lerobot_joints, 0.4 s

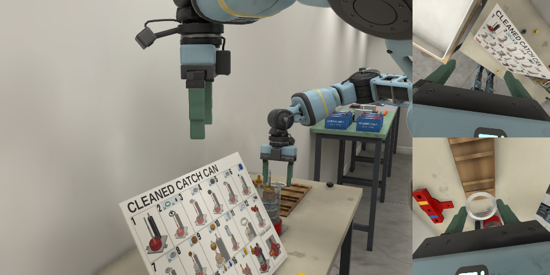R joints 103 47 -113 91 -79 66 125, 482 -273 103, -2 15 -99, -100 -8 1, 67. L joints -20 129 43 98 -55 93 -125, 402 356 410, 0 0 -100, 40 -92 0, 110. Torso joints 516. Base. Camera 111 859 515, 48 -85 -21, -87 -49 -2
{"right_j1.pos": 102.9, "right_j2.pos": 47.3, "right_j3.pos": -112.9, "right_j4.pos": 91.0, "right_j5.pos": -78.9, "right_j6.pos": 66.1, "right_j7.pos": 125.2, "right_grip.pos": 61, "left_j1.pos": -19.9, "left_j2.pos": 129.0, "left_j3.pos": 42.8, "left_j4.pos": 98.1, "left_j5.pos": -55.4, "left_j6.pos": 92.7, "left_j7.pos": -124.5, "left_grip.pos": 100, "t1.pos": 516.0, "forward.pos": 0.0, "left.pos": 0.0, "turn_left.pos": 0.0}

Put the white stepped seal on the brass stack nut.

{"right_j1.pos": 110.9, "right_j2.pos": 38.9, "right_j3.pos": -109.4, "right_j4.pos": 96.8, "right_j5.pos": -77.3, "right_j6.pos": 75.8, "right_j7.pos": 123.0, "right_grip.pos": 58, "left_j1.pos": -19.9, "left_j2.pos": 128.9, "left_j3.pos": 42.8, "left_j4.pos": 98.1, "left_j5.pos": -55.4, "left_j6.pos": 92.7, "left_j7.pos": -124.5, "left_grip.pos": 100, "t1.pos": 516.0, "forward.pos": -0.1, "left.pos": 0.0, "turn_left.pos": 0.0}
